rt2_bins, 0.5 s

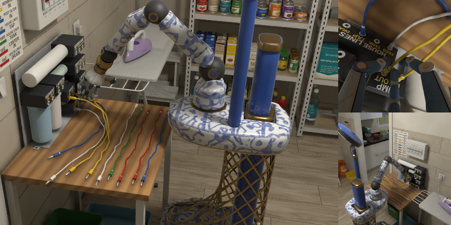R 641 -26 129, 48 1 -88, 0 100 0, 20, tips 0 -18 146, 15 9 147, -16 9 147. Base. Camera -39 1747 1075, 14 -87 -48, -98 -18 4

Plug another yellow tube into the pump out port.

0 124 128 126 124 100 131 248 128 133 126 121 124 125 134 125 125 128 128 128
